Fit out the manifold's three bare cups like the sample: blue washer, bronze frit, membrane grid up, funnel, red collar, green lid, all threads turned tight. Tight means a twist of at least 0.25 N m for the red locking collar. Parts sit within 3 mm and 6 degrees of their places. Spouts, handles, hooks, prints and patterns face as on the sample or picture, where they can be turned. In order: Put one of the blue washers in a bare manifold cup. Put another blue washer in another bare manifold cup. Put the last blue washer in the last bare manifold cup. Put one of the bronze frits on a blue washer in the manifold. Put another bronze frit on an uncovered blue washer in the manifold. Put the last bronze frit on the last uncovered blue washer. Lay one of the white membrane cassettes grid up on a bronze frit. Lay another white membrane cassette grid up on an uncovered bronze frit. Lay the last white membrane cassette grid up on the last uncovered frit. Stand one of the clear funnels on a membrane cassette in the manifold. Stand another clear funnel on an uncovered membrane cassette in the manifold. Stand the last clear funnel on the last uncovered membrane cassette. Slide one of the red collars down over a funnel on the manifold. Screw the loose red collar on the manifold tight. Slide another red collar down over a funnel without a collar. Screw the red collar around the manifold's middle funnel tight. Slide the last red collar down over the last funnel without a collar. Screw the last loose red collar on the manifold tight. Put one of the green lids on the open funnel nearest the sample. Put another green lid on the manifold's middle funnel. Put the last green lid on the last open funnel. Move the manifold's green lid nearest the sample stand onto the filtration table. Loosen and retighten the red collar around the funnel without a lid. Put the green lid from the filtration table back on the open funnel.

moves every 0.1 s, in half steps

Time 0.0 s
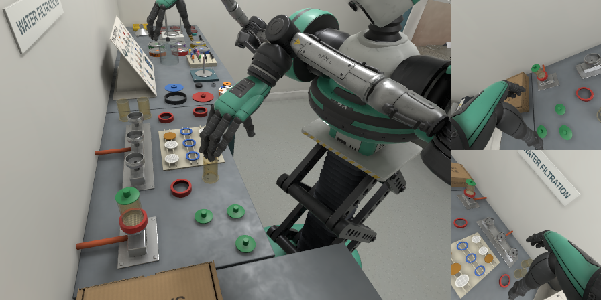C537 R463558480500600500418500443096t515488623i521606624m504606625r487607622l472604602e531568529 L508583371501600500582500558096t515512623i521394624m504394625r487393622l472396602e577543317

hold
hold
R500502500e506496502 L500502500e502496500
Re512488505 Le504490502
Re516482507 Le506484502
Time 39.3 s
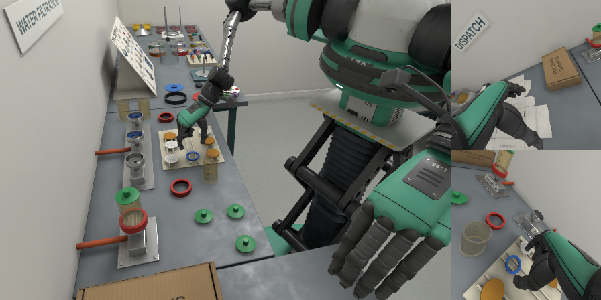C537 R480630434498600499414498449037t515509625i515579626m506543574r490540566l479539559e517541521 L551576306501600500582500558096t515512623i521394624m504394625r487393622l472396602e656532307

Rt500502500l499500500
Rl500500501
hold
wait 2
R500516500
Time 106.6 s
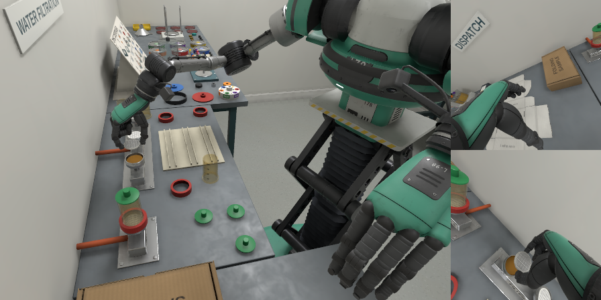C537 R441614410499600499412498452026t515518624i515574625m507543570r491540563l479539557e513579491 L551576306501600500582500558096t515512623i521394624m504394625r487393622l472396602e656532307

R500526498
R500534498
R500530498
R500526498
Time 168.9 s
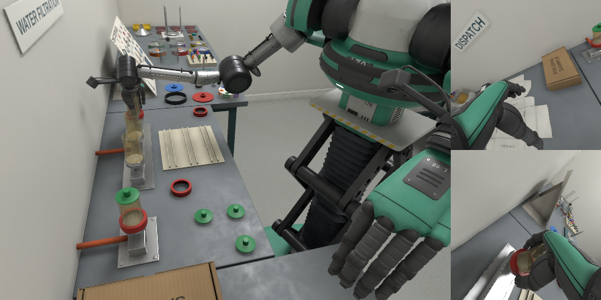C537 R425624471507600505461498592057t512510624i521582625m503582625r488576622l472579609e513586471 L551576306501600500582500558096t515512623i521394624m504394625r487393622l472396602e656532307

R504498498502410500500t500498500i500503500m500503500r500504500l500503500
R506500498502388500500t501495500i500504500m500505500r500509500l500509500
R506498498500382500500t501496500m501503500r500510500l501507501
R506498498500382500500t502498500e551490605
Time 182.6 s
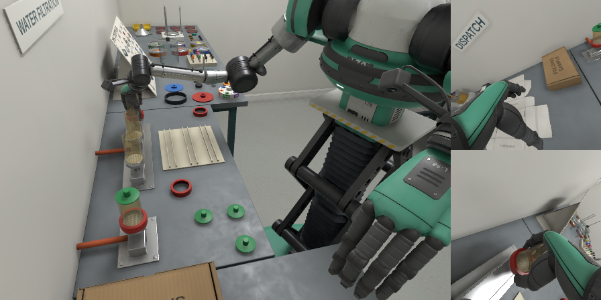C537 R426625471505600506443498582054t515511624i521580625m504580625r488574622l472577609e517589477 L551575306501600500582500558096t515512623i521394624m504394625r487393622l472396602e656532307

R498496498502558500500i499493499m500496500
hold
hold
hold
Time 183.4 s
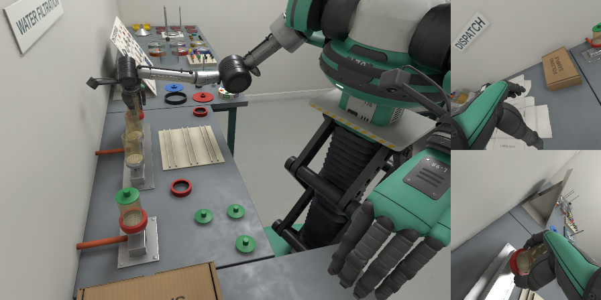C537 R425625471507600505463498593057t514510625i521582625m504582626r488575622l472577609e513586471 L551576306501600500582500558096t515512623i521394624m504394625r487393622l472396602e656532307

R500494498500450500500t500498500i500502500m500502500r500503500l500503500
R504498498500412500500t500498500i500503500m500503500r500503500l500503500e551528581
R506500498502390500500t500496500i500505500m500505500r500509500l500508500
R506498498502384500500t501497500r500511500l500510500
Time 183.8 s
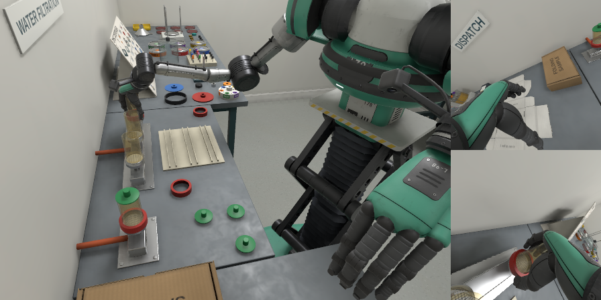C537 R426624471503600509417497555064t514507625i521586626m503586626r488582622l472585609e521590485 L551575306501600500582500558096t515512623i521394624m504394625r487393622l472396602e656532307

R506500498500384500500
R506500498500386500500
R504500500500386500500
R504500502498386500500
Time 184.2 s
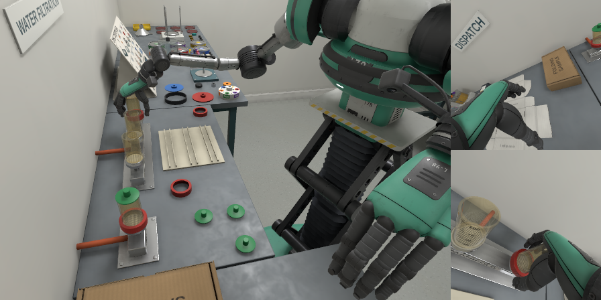C537 R426624470496599509402498478067t515506625i521587625m504588626r488588622l472590609e529586503 L551576306501600500582500558096t515512623i521394624m504394625r487393622l472396602e656532307

R504498504498388500500
R502498504498392500500
R500498506498392500500
R500500506498392500500
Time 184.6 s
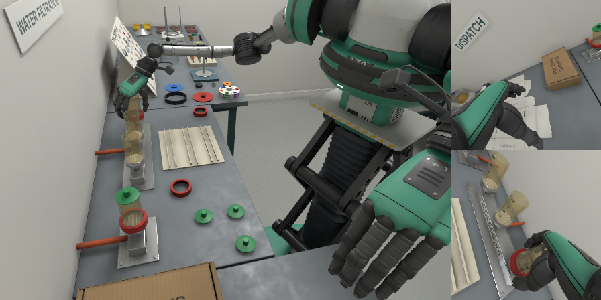C537 R427624471491600504444498417067t515506625i521587625m504588626r488588622l472590609e524577510 L551575306501600500582500558096t515512623i521394624m504394625r487393622l472396602e656532307

R498500506498396500500
R498502506498402500500
R500502504498422500500
R502500502500456500500
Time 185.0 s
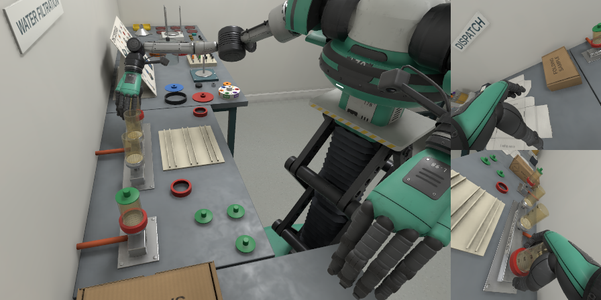C537 R427625471491600497502497400067t515506625i521587625m504588626r488588622l472590609e510570499 L551576306501600500582500558096t515512623i521394624m504394625r487393622l472396602e656532307

hold
hold
hold
R500476500t500504500i500497500m500497500r500497499l501497500
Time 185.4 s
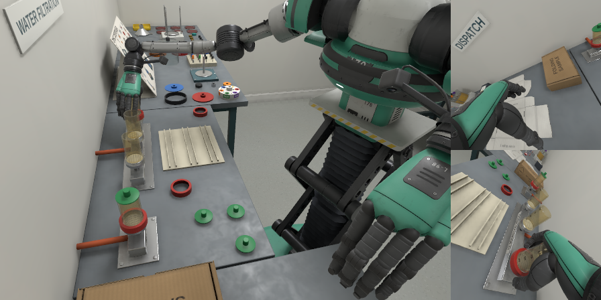C537 R427625471491600497505498400067t515506625i521587625m504588626r488588622l472590609e508569497 L551575306501600500582500558096t515512623i521394624m504394625r487393622l472396602e656532307

R498454500t500507500m501498499
R500438500t500501500i500499500r500499500l500499500
R502442500t500503500i500497500m500498500r500499500
R502462500t500499500i500499500m500499500
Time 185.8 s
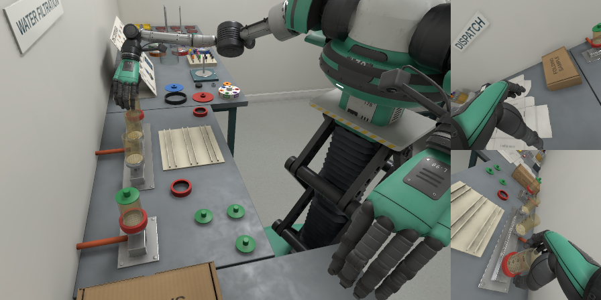C537 R427613471491600498504498400059t515510625i521584625m504585625r488585621l472588609e509566500 L551576306501600500582500558096t515512623i521394624m504394625r487393622l472396602e656532307

Rl500499500
Ri500501500
hold
hold
R500498500
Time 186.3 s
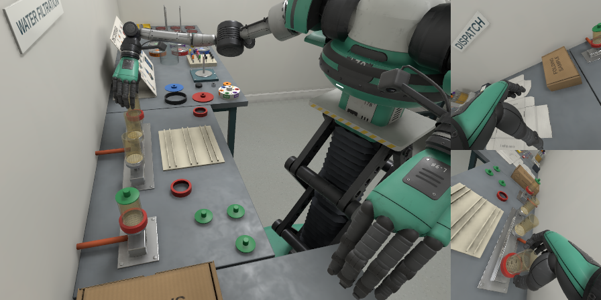C537 R427613471491600498504498400060t515510625i521584625m504584625r488585621l472587609e509566501 L551576306501600500582500558096t515512623i521394624m504394625r487393622l472396602e656532307

Rt500505500i500495500m500494500r500494500l500495500
Rt500510500i500489500m500489500r500489500l500489500
Rt500511500i500488500m500488500r500489500l500489500
Rt500502500i500499500m500499500r500495500l500495500
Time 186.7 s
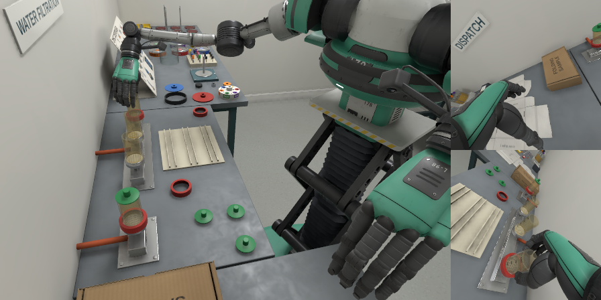C537 R427613471491600498504498400042t515518625i521575626m504575625r488575621l472576609e509566500 L551576306501600500582500558096t515512623i521394624m504394625r487393622l472396602e656532307

Rt500506499i500498500m500499500r500495500l500496500
Rt501508498i500497499
R500500500500504500500t501508498i500495499m500497499l500497500
R500500500500514500500t500507499i500494499m500496499r500497500l500497500
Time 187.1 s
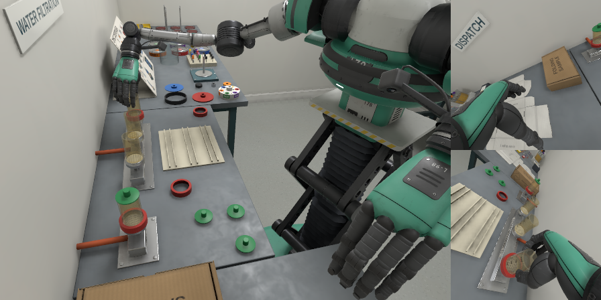C537 R427613471491600498504498400040t515520624i521575625m504575625r488570621l472573609e509566501 L551576306501600500582500558096t515512623i521394624m504394625r487393622l472396602e656532307

R500498500500518500500
R502498500
Rt500508499
hold
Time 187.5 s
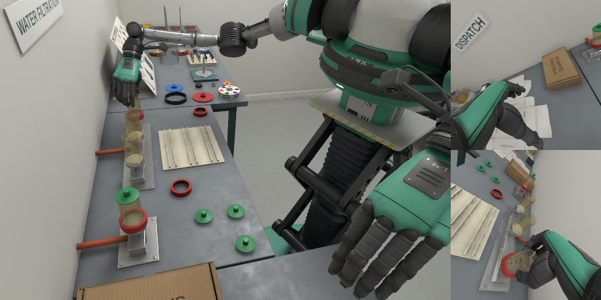C537 R427613471491600498496498400039t515520624i521574625m504574625r488568621l472570609e511567503 L551575306501600500582500558096t515512623i521394624m504394625r487393622l472396602e656532307

hold
Rt500504500i500498500m500499500
Rt501500500i500499500m500499500
Rt500499500i500501500m500501500r500501500l500501500
Rt500498500i500502500m500502500r500502500l500502500
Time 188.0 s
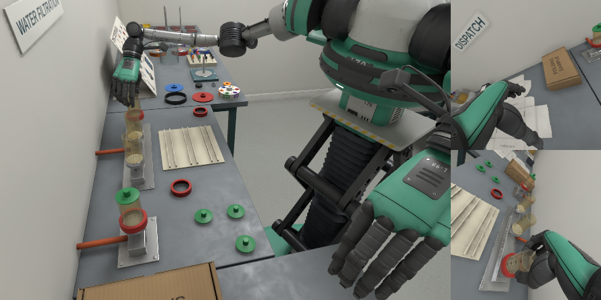C537 R427613471491600498496498400042t515518624i521575625m504575625r488569621l472571609e511567503 L551576306501600500582500558096t515512623i521394624m504394625r487393622l472396602e656532307

Rt500498500i500503500m500503500r500503500l500503500
Rt500497500i500503500m500503500r500504500l500504500
Rt500492500i500508500m500508500r500512500l500513500
Rt500490500i500510500m500510500r500516500l501513500
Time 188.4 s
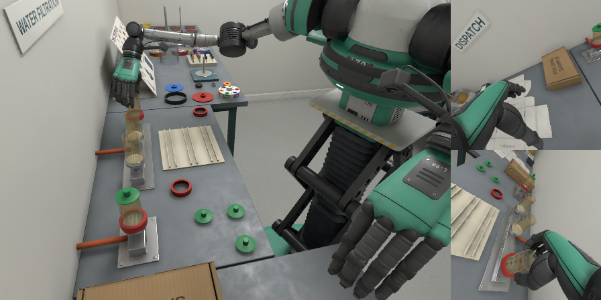C537 R427613471491600498496498400054t515512624i521581626m504581625r488578622l472581610e511567503 L551576306501600500582500558096t515512623i521394624m504394625r487393622l472396602e656532307

Rl501510500
Rr500507500
Rl500503499
hold
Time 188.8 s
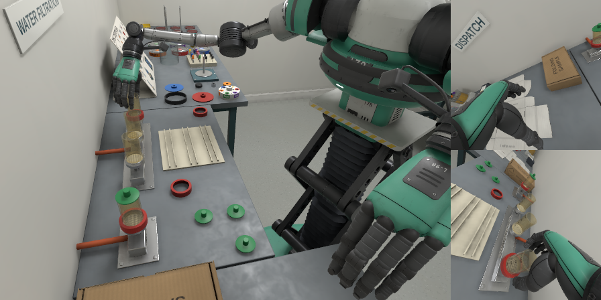C537 R427613471491600498496498400066t515506624i521587625m504587625r488588622l473587610e511567503 L551576306501600500582500558096t515512623i521394624m504394625r487393622l472396602e656532307

R500500500500494500500
R500500500500486500500
R500512500500484500500
R498536500500490500500
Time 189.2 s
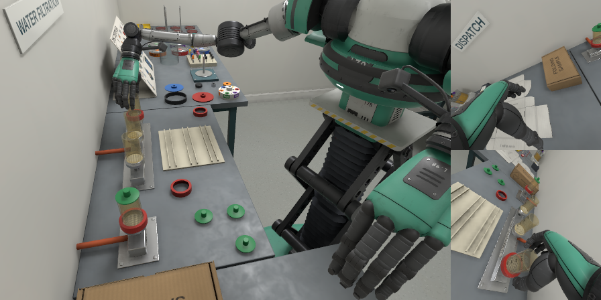C537 R427614471491600498504498400066t515506624i521587625m504587625r488588622l474586610e509566501 L551576306501600500582500558096t515512623i521394624m504394625r487393622l472396602e656532307

R500554500
R500560500
R500546500
R500524500
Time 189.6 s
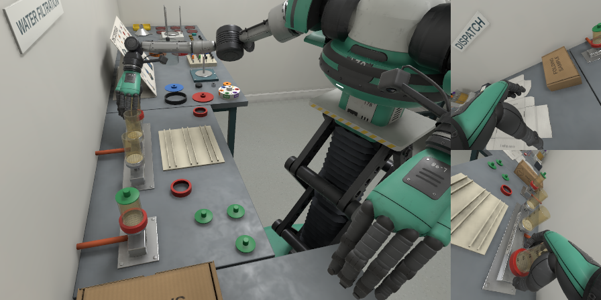C537 R427625471491600497505498400066t515506624i521587625m504587625r488588622l474586610e508569497 L551576306501600500582500558096t515512623i521394624m504394625r487393622l472396602e656532307

hold
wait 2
Rt500506500i500495500m500494500r500494500l499499499
Rt500511500i500489500m500489500r500489500l499494499
R500500500500502500500t500504500i500498500m500499500r500494500l499498499
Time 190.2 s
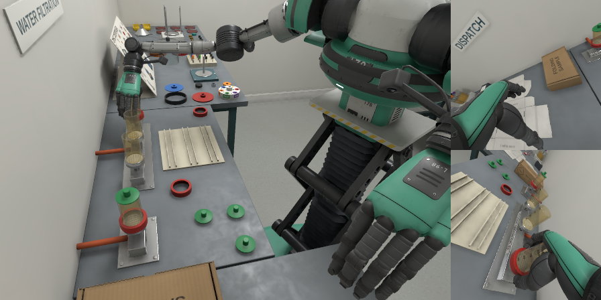C537 R427625471491600498505498400056t515511624i521583626m504582625r488582622l473583611e508569497 L551576306501600500582500558096t515512623i521394624m504394625r487393622l472396602e656532307

R500500500500504500500t501510499i500496499m500499499r500497500l499498498
R500498500500506500500t501519498i499492499m500497499
R500498500500514500500t502524496i499488499m500494499
R500500498500544500500t502522496
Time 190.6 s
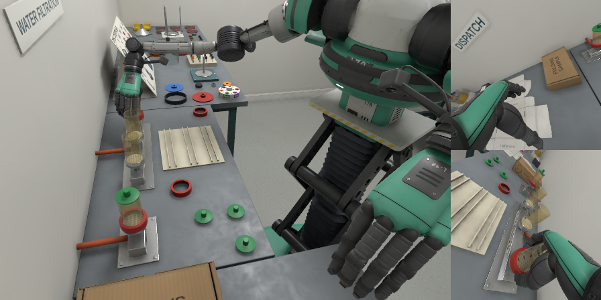C537 R427625472491600498499498400053t515514624i521582625m504582625r488579622l472581609e510570498 L551576306501600500582500558096t515512623i521394624m504394625r487393622l472396602e656532307

R500500494500578500500t502524496i499484499m500491499r500496500l500497500
R502500494498596500500
R499500492498600500500i499484498
R500500494498600500500t502525495
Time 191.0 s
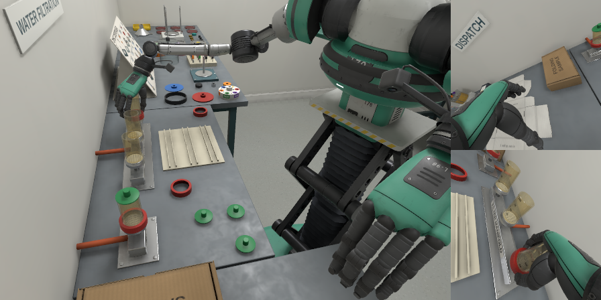C537 R427625471492600504443498418053t514514624i521582626m503581625r488576622l472578609e523575510 L551575306501600500582500558096t515512623i521394624m504394625r487393622l472396602e656532307

R498500494500600500500e539522512
R498500494500600500500
R496500496500600502500
R496500496500600502500
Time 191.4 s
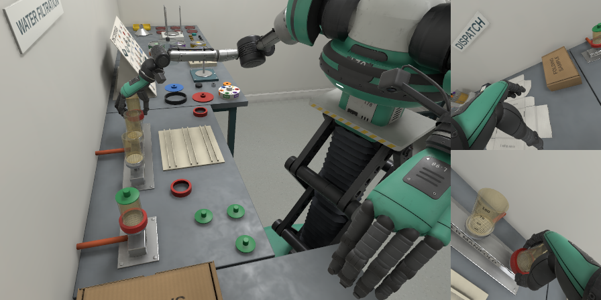C537 R427625471496600507404498473053t514514624i521581625m503581625r488575622l472578609e528580509 L551575306501600500582500558096t515512623i521394624m504394625r487393622l472396602e656532307

R494498498500600500500
R494498498500602500500
R494498500502600500500
R494498500502594500500
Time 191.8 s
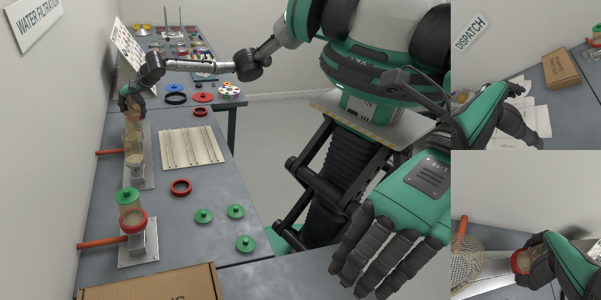C537 R426625470501600508409498541053t514514624i521581625m503581625r488575622l472578609e524587495 L551576306501600500582500558096t515512623i521394624m504394625r487393622l472396602e656532307

R496498502502586500500
R496498502502576500500
R496500502502568498500
R496500502502562498500
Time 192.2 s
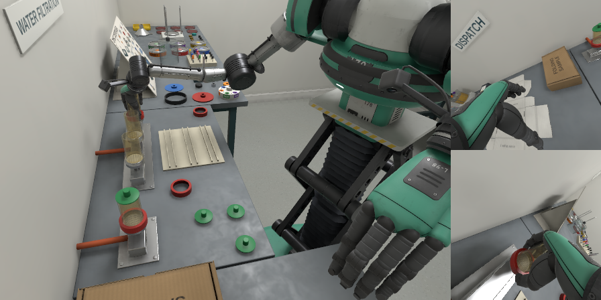C537 R426625470505600506443498582053t512513624i521581625m503581625r488575622l472578609e516587480 L551576306501600500582500558096t515512623i521394624m504394625r487393622l472396602e656532307

R498498502500556498500t507526495i499487498
R500498502500536498500
R500498502t510526495
hold
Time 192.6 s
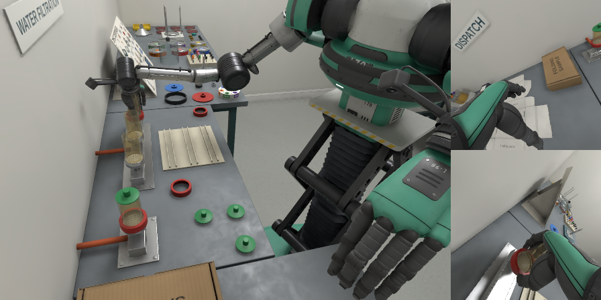C537 R425625470507600505466498594053t510514624i522580625m504582625r488575622l472578609e511584473 L551576306501600500582500558096t515512623i521394624m504394625r487393622l472396602e656532307

Rt512526495
Rt509520497i499490499m500494499
Rt503507500i499497500m500498500
Rt499500500i500501500m500501500r500501500l500501500
Rt499499500i500501500r500502500l500502500
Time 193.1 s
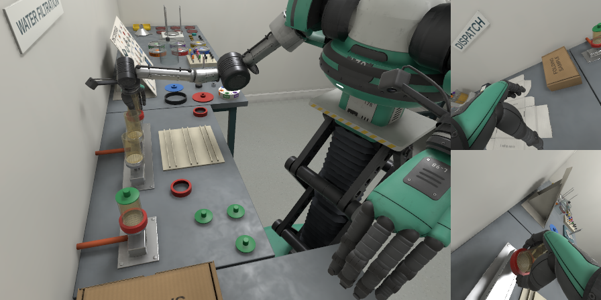C537 R425625471507600505466498594055t510512624i522581625m504582626r488575622l472578609e511584473 L551576306501600500582500558096t515512623i521394624m504394625r487393622l472396602e656532307

Rt500499500i500502500m500502500r500503500l500503500
Rt501499500i500503500m500503500r500503500l500503500
Rt502494500i500506500m500506500r500507500l500507500
Rt504493500i499505500m500506500r500511500l501507500
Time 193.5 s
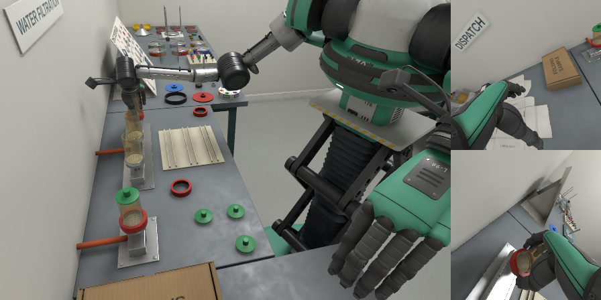C537 R425625471507600505467498594062t510509624i522585625m504586625r488580622l472583609e511584472 L551576306501600500582500558096t515512623i521394624m504394625r487393622l472396602e656532307

Rt504495500m500503500
Rt503499500
Rt502501500
hold
hold
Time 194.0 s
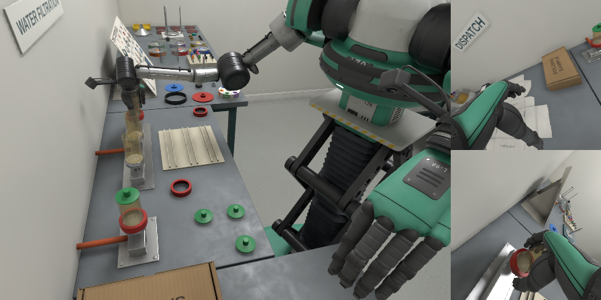C537 R425625471507600505467498594069t514505624i521588625m504589625r488589622l473588609e511584472 L551576306501600500582500558096t515512623i521394624m504394625r487393622l472396602e656532307

R500488500t501498500i500502500m500502500r500502500l500501500
R500474500500498500500
R500448500500488500500i500502500l500501500
R502426502502476500500l500501500
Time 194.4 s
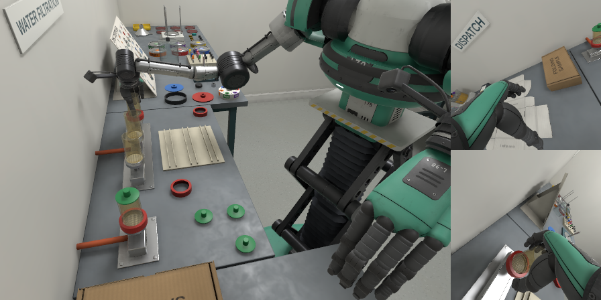C537 R425618471507600505462498592072t515503624i521590625m504590625r488591622l473589609e511583474 L551576306501600500582500558096t515512623i521394624m504394625r487393622l472396602e656532307

R508410503500468500500l500502500
R519412511500462500500l500503499
R546454529500460500500
R573502549500460500500e578534597
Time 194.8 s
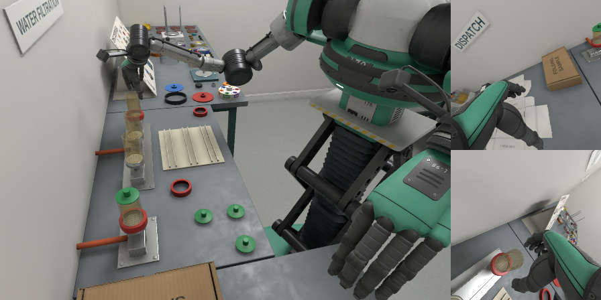C537 R431605475505600507439497579072t515503624i521590625m504591625r488591622l473591609e515585484 L551576306501600500582500558096t515512623i521394624m504394625r487393622l472396602e656532307

R588534560500460498500
R590538562500460498500
R590538560500460500500
R590540558500460500500
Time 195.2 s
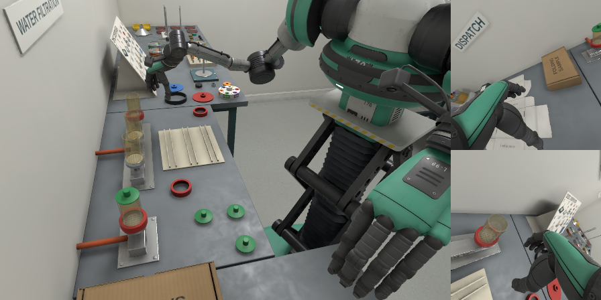C537 R449612488502600508419497559072t515503624i521590625m504591625r488591622l473591609e538591503 L551575306501600500582500558096t515512623i521394624m504394625r487393622l472396602e656532307

R590542558502460498500
R590542560502460498500
R590542562500460498500e641478537
R588542562500460500500e638464529
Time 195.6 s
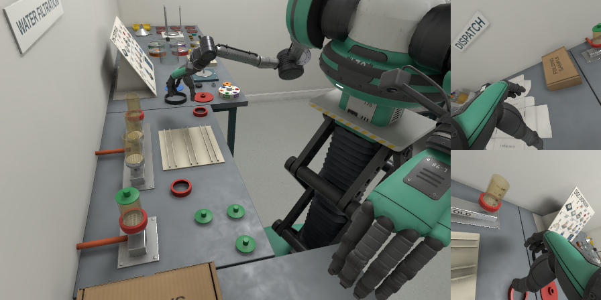C537 R467620500501600509406498533072t515503624i521590625m504591625r488591622l473591609e566590513 L551576306501600500582500558096t515512623i521394624m504394625r487393622l472396602e656532307

R582542557500462500500e626456522
R573540551500466500500
R554536537500474500500
R534532524500482500500
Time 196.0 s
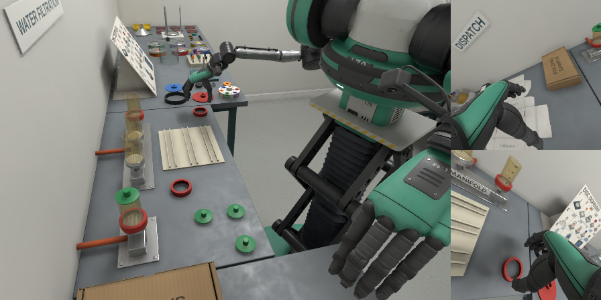C537 R480628510498600509401497512073t515503624i521590625m504591625r488591622l473591609e588581517 L551576306501600500582500558096t515512623i521394624m504394625r487393622l472396602e656532307

R515520511
hold
R500502500
hold
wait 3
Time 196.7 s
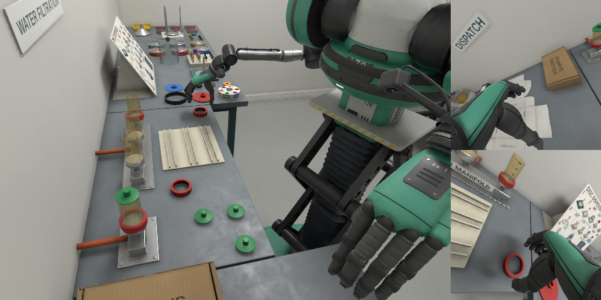C537 R482630511498600509401497510073t515503624i521590625m504591625r488591622l473591609e590580517 L551576306501600500582500558096t515512623i521394624m504394625r487393622l472396602e656532307

R498500498
hold
hold
hold
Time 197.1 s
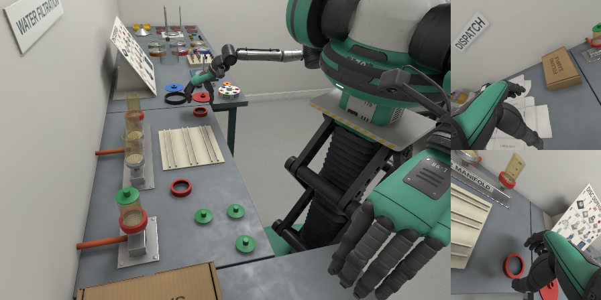C537 R481630511498600509401497510073t515503624i521590625m504591625r488591622l473591609e590580517 L551576306501600500582500558096t515512623i521394624m504394625r487393622l472396602e656532307

R500518504
R501536510500498498500
R499546512
R499542510
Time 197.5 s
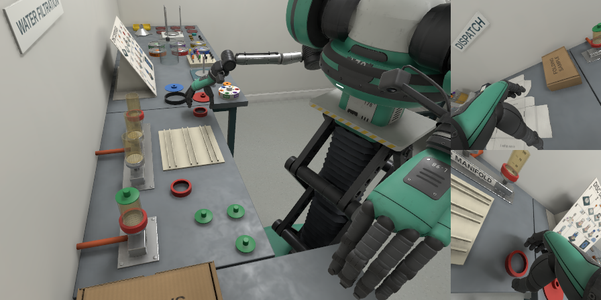C537 R481637512499600509400498509073t515503624i521590625m504591625r488591622l473591609e589581516 L551576306501600500582500558096t515512623i521394624m504394625r487393622l472396602e656532307

R498536506
R500526502
R500516500
R500510500
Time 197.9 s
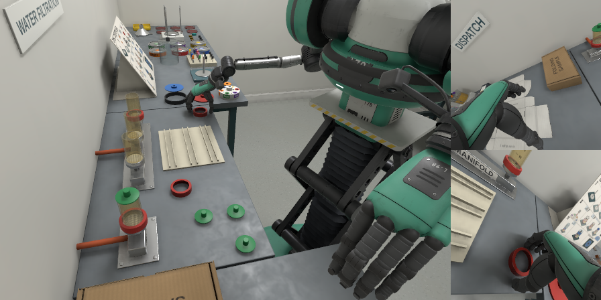C537 R481642513499600509400498509073t515503624i521590625m504591625r488591622l473591609e589582515 L551576306501600500582500558096t515512623i521394624m504394625r487393622l472396602e656532307

hold
hold
hold
Rt500507500i500494500m500495500r500495500l499495501
Rt500511500i500489500m500489500r500489500l499495501
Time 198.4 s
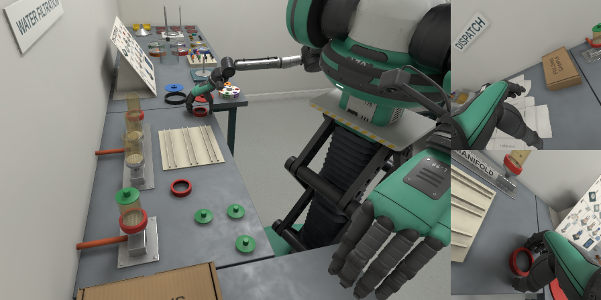C537 R481642513499600509400498509066t515506624i521587625m504588626r488588622l473587610e589583515 L551576306501600500582500558096t515512623i521394624m504394625r487393622l472396602e656532307

Rt500505500i500498500m500499500r500494500l499497500
Ri500499500m500499500r500499500l499504499
Rm500496500r500497500l499503498
Rt500503500i500497500m500497500l500498498
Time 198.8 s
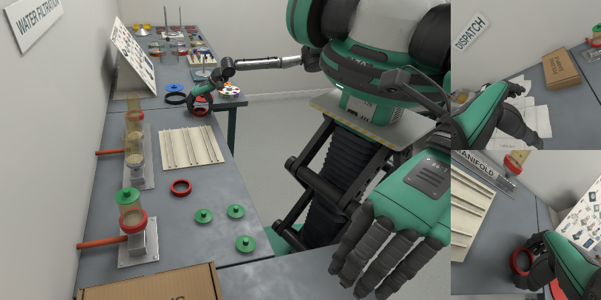C537 R481642513499600509400498509059t515510624i521584625m504582626r488582622l473585610e589583515 L551576306501600500582500558096t515512623i521394624m504394625r487393622l472396602e656532307

Rt500508500i500495500m500497499
Rt500504500m500498500l500502499
Rt500503500i500498500m500498500r500497500l499499499
Rt500508500i500496500m500497500l500496500
hold
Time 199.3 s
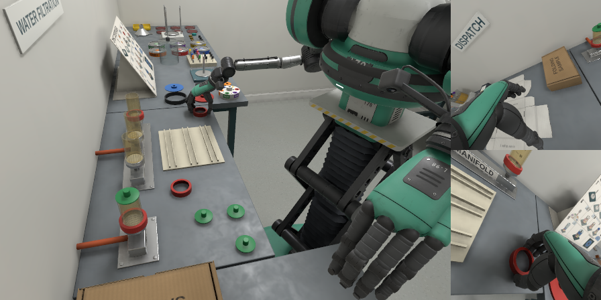C537 R481642513499600509400498509055t515512624i521582625m504581626r488578622l473581609e589583515 L551576306501600500582500558096t515512623i521394624m504394625r487393622l472396602e656532307

Rt500509499i500495499m500497499r500498500l500497500
Ri499494499m500496499
hold
Rt501509499
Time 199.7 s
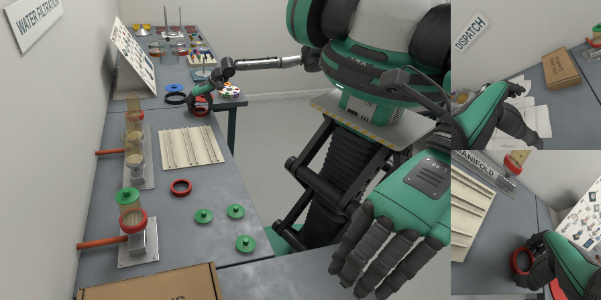C537 R481642513499600509400498509054t515512624i521582625m504581625r488576622l473578609e589583515 L551576306501600500582500558096t515512623i521394624m504394625r487393622l472396602e656532307

R500494500
R500482500
R493466490500490500500
R482452471500474500500
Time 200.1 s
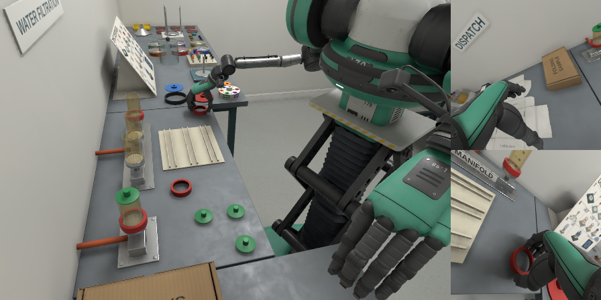C537 R481639512499600509400498507054t515512624i521582625m503581625r488576622l472578609e589581516 L551576306501600500582500558096t515512623i521394624m504394625r487393622l472396602e656532307

R467444448500458500500
R455442429500446500500e443470544
R447442417500440500500e428482535
R442442416500440500500e416482531
